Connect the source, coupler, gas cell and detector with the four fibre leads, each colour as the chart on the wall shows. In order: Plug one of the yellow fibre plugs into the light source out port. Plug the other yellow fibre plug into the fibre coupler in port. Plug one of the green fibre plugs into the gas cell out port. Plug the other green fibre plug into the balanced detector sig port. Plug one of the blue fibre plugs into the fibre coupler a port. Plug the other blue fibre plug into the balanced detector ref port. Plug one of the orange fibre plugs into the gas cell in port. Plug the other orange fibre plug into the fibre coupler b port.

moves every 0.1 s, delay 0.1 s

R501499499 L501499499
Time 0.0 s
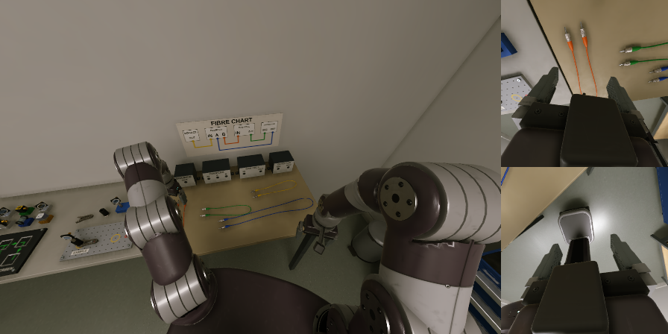C545 R558660314500600500597500478094e556543279 L406683370501600499597499477094e429574329

B503498505
B512493516
B525487532
B537482547
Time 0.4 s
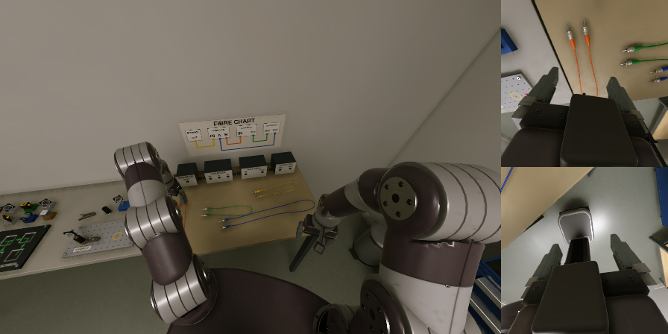C545 R559659315501600501597499477094e558543281 L407683371501600500597499477094e431574331

R504502504 B546478559
B553475567
B557474572
B557474572
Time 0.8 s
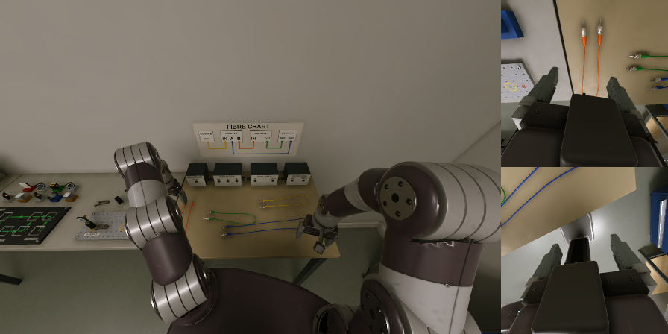C545 R558660314500600500597500477094e556543279 L406683370501600499597499477094e429575329

B552476567
B546478559
B537482548
B525488533
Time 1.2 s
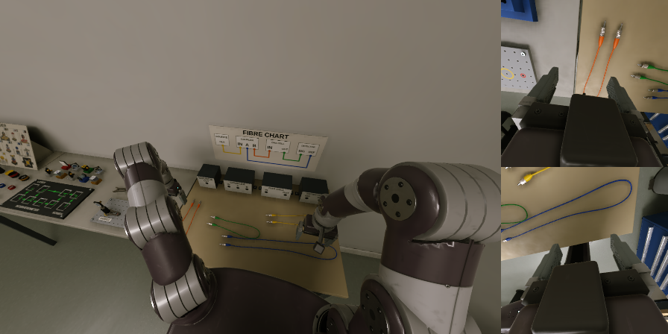C545 R558660313500600500597500477094e555543278 L406683369501600499597499477094e428574328

B512494516
hold
hold
hold
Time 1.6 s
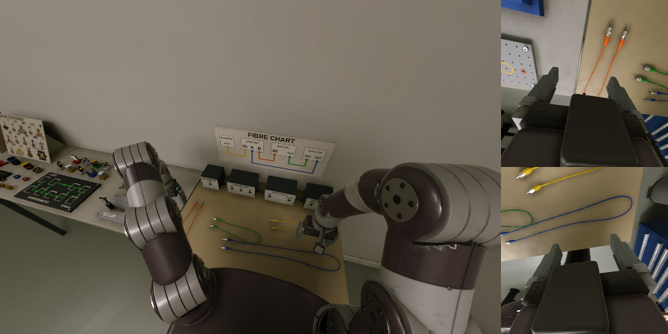C545 R558660313500600500597500477094e556543278 L406683370501600499597499477094e429574329

hold
hold
hold
hold
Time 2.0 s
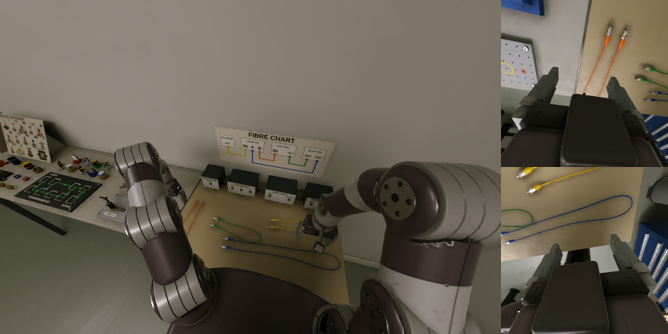C545 R558660314500600500597500477094e556543279 L406683370501600499597499477094e429575329

hold
hold
hold
hold
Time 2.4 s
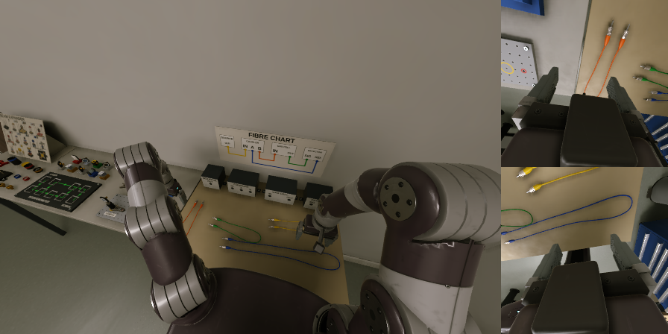C545 R558660314500600500597500477094e556543279 L406683370501600499597499477094e429574329

R501502499 L501498499
R501505498e500505500 Le501501498
R501508498e500509499 Le502503497
R501511498e500513498 Le502505496
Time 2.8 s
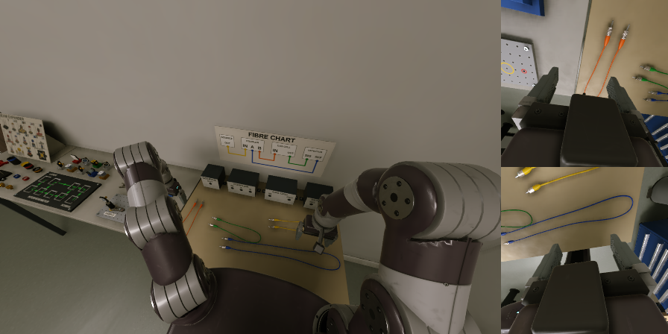C545 R558660314500600500597500477094e556543279 L406681370501600499597499477094e430573328

R501513499e500514499 Le503506495
R501516499e500517500 Le503507494
R501518499e500519500 Le504508494
R500519499e500520500 Le504509494
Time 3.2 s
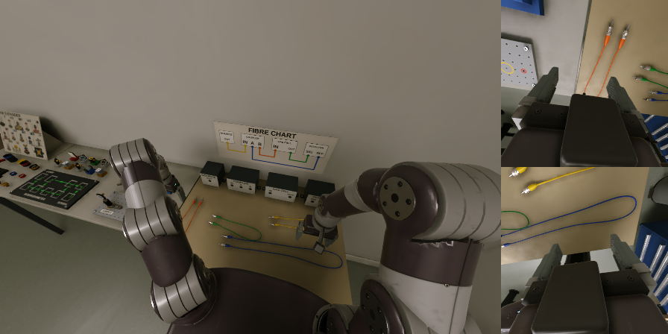C545 R558660314500600500597500477094e556543279 L406674370501600499597499477094e431569326

R500520499e500521500 L501498499e504509494
R501520499e500520501 Le504509494
R501521498e500520501 L501499498e504510494
R501520499e500520501 Le504510494
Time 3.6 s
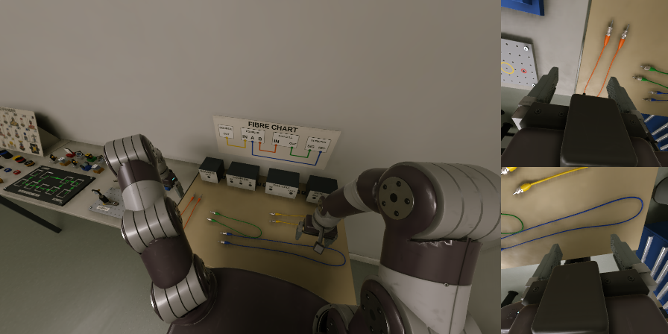C545 R558661314500600500597500477094e556543280 L406665370501600499597499477094e433564323

R501518499e500519500 Le503511494
R501516499e500518498 Le503511494
R500514498e500516498 Le503510495
R500512498e500514499 Le502509496
